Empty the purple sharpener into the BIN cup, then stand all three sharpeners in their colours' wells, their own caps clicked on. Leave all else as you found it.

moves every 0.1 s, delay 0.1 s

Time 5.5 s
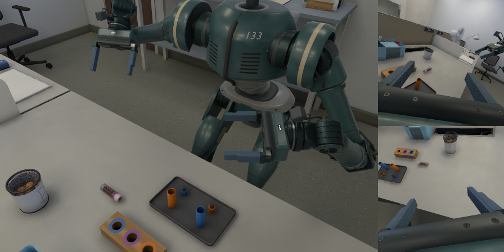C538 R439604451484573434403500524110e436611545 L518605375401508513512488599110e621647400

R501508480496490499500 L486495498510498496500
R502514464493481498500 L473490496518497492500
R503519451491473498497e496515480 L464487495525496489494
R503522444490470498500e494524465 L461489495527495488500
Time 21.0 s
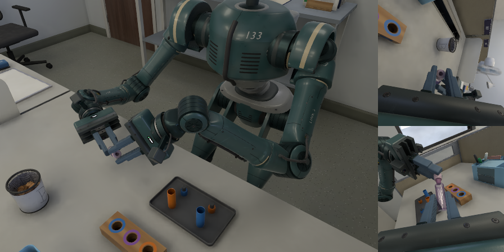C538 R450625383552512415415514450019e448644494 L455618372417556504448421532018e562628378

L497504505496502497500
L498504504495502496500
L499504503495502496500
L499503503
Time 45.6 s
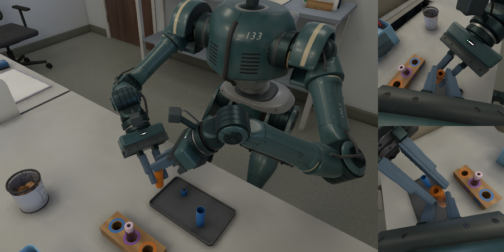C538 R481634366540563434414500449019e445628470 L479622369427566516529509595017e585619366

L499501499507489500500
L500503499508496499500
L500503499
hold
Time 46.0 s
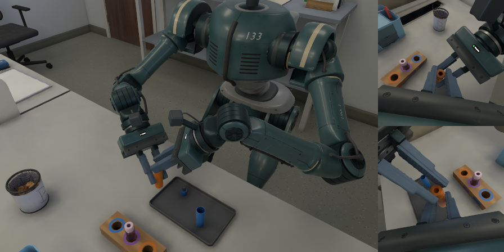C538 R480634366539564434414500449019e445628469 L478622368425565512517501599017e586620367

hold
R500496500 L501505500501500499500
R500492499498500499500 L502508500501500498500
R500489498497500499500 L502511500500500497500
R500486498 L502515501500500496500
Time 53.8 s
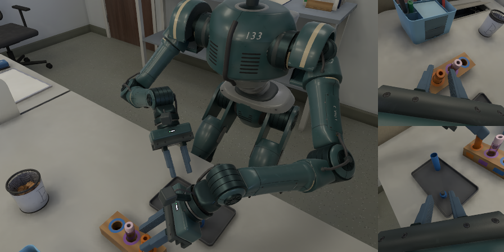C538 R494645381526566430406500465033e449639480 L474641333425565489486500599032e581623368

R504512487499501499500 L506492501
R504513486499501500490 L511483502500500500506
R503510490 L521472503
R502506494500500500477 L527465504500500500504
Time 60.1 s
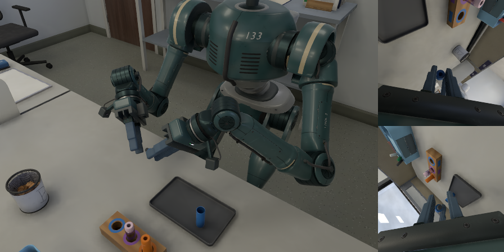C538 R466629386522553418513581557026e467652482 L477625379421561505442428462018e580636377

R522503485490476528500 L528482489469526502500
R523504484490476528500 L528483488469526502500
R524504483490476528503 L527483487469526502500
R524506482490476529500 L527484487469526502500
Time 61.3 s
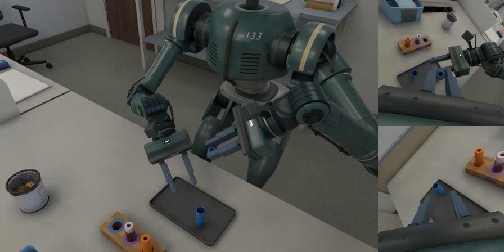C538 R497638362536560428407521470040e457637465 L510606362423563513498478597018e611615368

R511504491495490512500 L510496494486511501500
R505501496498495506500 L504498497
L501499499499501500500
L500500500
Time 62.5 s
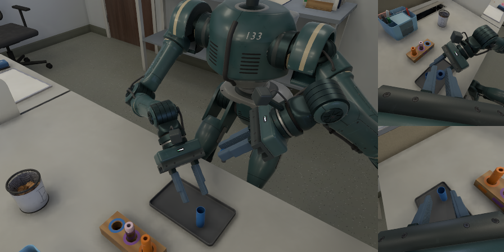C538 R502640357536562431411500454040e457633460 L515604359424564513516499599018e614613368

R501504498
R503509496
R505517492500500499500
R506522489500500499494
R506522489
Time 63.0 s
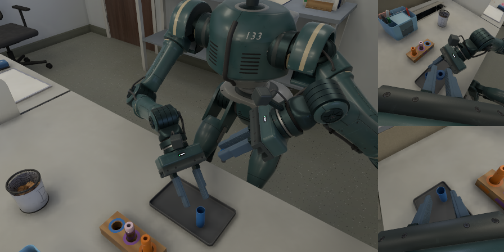C538 R503643356536562430411500454040e459634460 L515604359424564512516499599018e614613368

R505517491499500500493
R504511493
R502507496500500500500
R501503498
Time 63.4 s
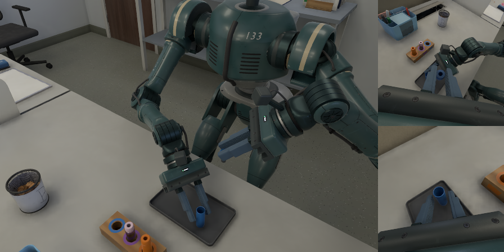C538 R505651352537561430411500454032e462635459 L515604359424564513516499599018e614613368

hold
hold
R500500500500500500468
hold
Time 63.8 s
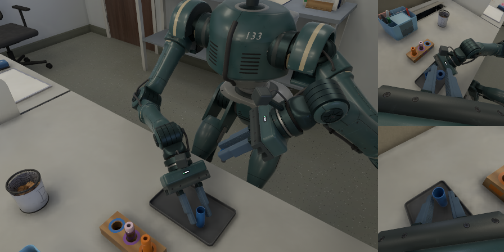C538 R505652351537562430411500454032e463635458 L515604359424564513516499599018e614613368

hold
hold
hold
hold
R500494500 L496503501
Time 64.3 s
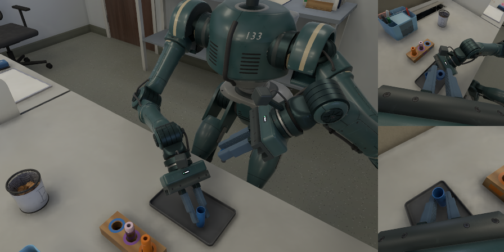C538 R505652351537562430411500454020e463635458 L515604359424564513516499599018e614613368

R499487501 L492508501
R496478504500499500500 L486514502
R491472509500498500500 L481519503499500500500
R483470516500497500500 L478521504
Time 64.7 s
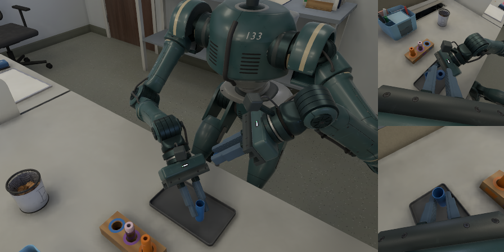C538 R504645352537562431412500453020e461634458 L510608360424564513516500599018e612615368

R478473521500496500500e481494511 L479521504
R481480519501497501500 L484516503
R488488513501498501500 L489510502
R494494506
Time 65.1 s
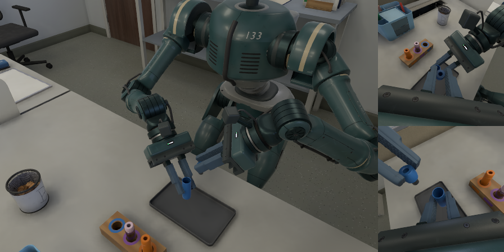C538 R496635360540562433414500449020e454631462 L503616362424564512516500599018e607619368

L499501500
hold
L500500500
L499500500
L492500501500500501500
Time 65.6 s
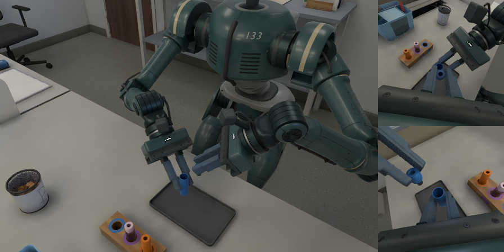C538 R495634361540562433414500449020e453630463 L502617362424564512516500599018e606620368

L485501501
L482502502500500501500
L482504502499500501500
L488505501499500501500e490507502
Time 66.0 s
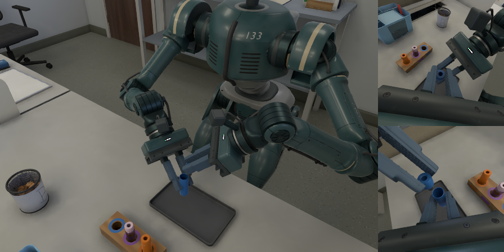C538 R495634361540562433414500449020e453630463 L496617362423563512516501599018e602621368

L495507500
L500507500497500501500
L500507500494500501500
L500506500493500501500
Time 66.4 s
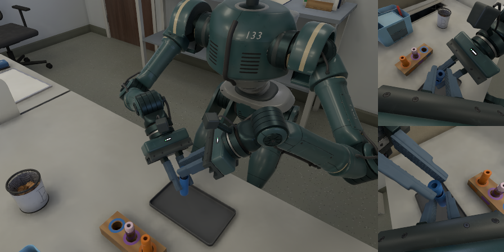C538 R496634361540562433414500449020e453630463 L494620363422562510516504599018e600623369

L500505499494500501500
L500505499
L500504499499501500500
L499503501499507499500
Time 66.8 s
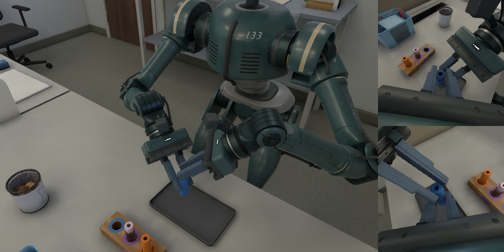C538 R495634361540563433414500449020e453630463 L494622362422562506516511598018e601624370

L499502502499514498500
L499501503499518498500
L499502504499519498500
L500502504499519497500
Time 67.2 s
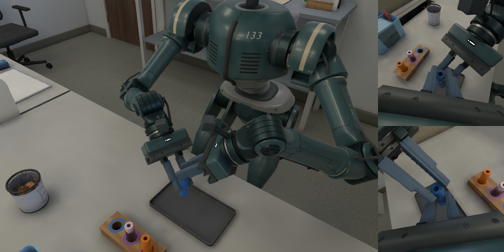C538 R495634361540563433414500449020e453630463 L493623363426564521536512593018e599623369

L502502503499517498500
L502502502500504499500
L502502501501490501500
L501502501502483501500
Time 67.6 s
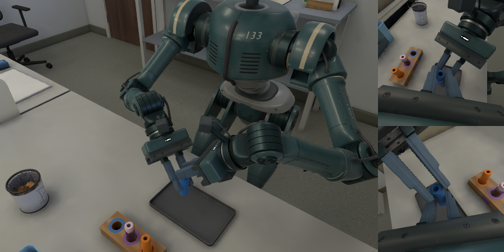C538 R496634361540563433414500449020e453630463 L494623363430565529548512587018e595621367

L500502501503481501500
L498501501504481501500
L498501501506483501500
L499502500507489500500
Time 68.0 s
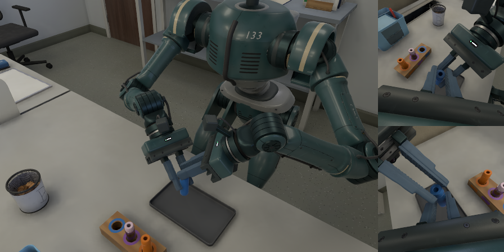C538 R496634361540562433414500449020e453630463 L494623363423563512522509597018e601623369

L499503499507496499500
L500503499505500499500
hold
hold
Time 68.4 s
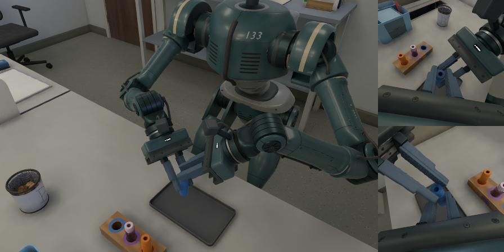C538 R495634361540563433414500449020e453630463 L494623362423562512516501599018e601623369

hold
R500495500499500499500 L500505500500500499500
R500492499498500499500 L501508500500500498500
R501489499497500499500 L501511501501500497500
R501486498496500499500 L501514501501500496500
R500485499496500498500 L501515501
R500485499 L501517502
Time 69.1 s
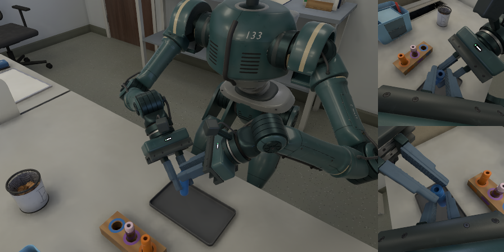C538 R496634361540562432414499449020e453630463 L494623362423562512516502599018e601623369

L501518502
L501518502501500495500
hold
hold
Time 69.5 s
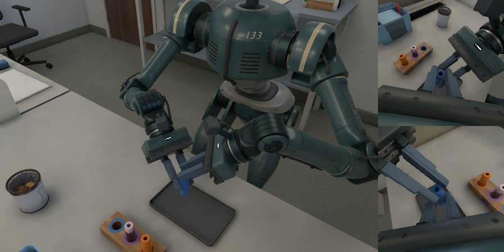C538 R496633360540561432414500449020e453630462 L494623362422562512516502599018e601623369

R500489499 L500514501501500497500
R500491499 L501509501500500498500
R500496500499500499500 L500505501500500499500
R499502501501500500500 L499503501
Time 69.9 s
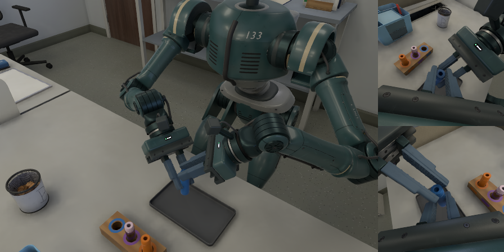C538 R496632360540561432414499449020e453630462 L494622362422561512516502599018e602623369

R498505501 L499502501501500500500
R498506502 L499501501
hold
R499505501 L499499500
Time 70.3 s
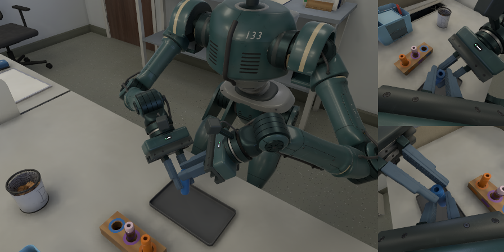C538 R496632360540561432414499449020e453630462 L494622362422561512516502599018e602623369

L500499499500500501500
hold
L500498500
hold
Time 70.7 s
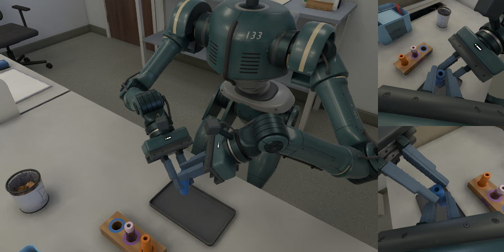C538 R496633360540561432414499449020e453630463 L494622362422561512517502599018e602623369

R499504501502500500516
hold
R500504500501500500500
R500502500
R500501501 L501501499
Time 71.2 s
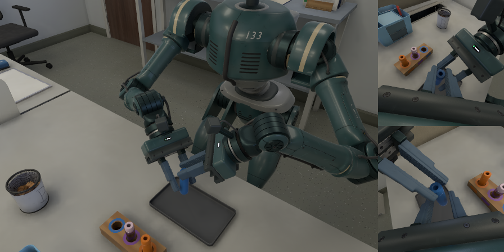C538 R496633360540562432414500449036e453630462 L494622362421561512516502599018e602623369

R498498504 L502499496
R496494507 L504497493
R494492509 L506496491
R493491510 L505496490
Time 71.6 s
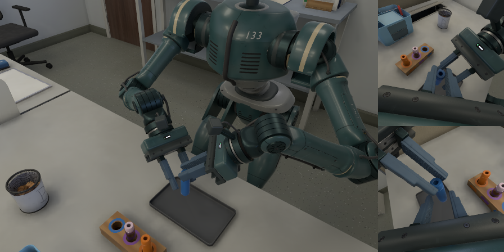C538 R495632362540562432414500449036e452630464 L495621361421561512516502599018e602623369

R493490509 L492499490500499500500
R493489507 L476503491500498500500
R491487508 L459507491500497499500
R489484511 L449509488500496499500
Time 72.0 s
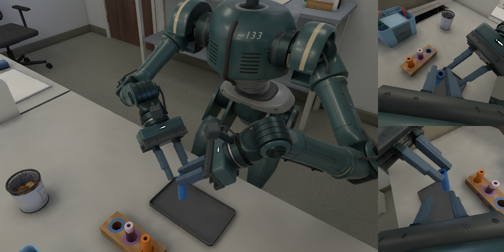C538 R492628366540562432414500449036e449628466 L491621357421561511515502599018e598622368

R487483514 L445510487501495500500
R487484515 L448511488501495500500
R487486517 L452512489500495500500
R488488518 L457512490500496500500
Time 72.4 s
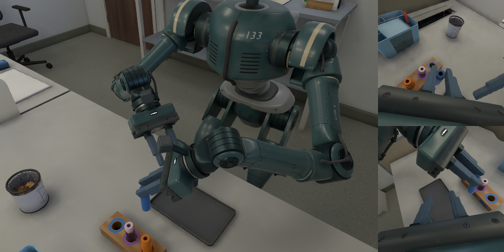C538 R487621371540562432414500449036e444626469 L469625352422562507510500600018e578621368

R490491515 L467511492500497500500
R493495511 L477508494
R496498506 L488504497
L496502499500499501500
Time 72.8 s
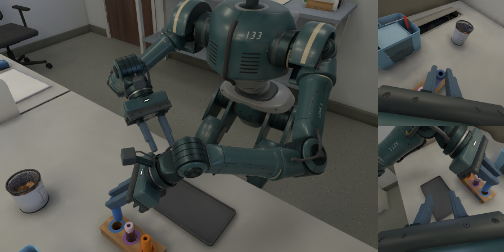C538 R483617378540562432414500449036e441625474 L455630349422562504506500600018e564619371

L500501499
hold
hold
hold
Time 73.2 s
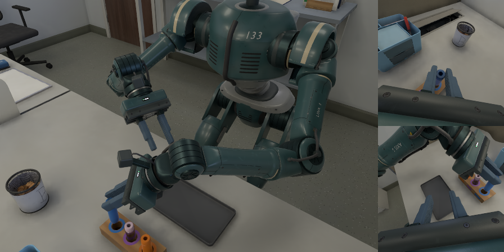C538 R482617378541562432414500449036e440625474 L453630349421561504505500600018e564619371

L500501500
L501503500500500499500
L501506500
L501506500
L500506500501500500500
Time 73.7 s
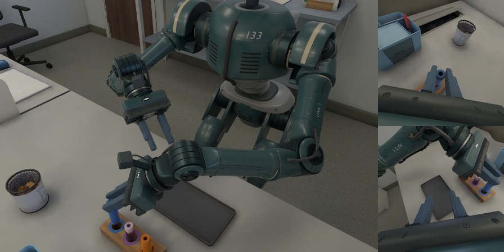C538 R483617378541562432414500449036e440625474 L454632349422562504505500600018e564619371

L500506500
L500506500
L500505500
L500505500
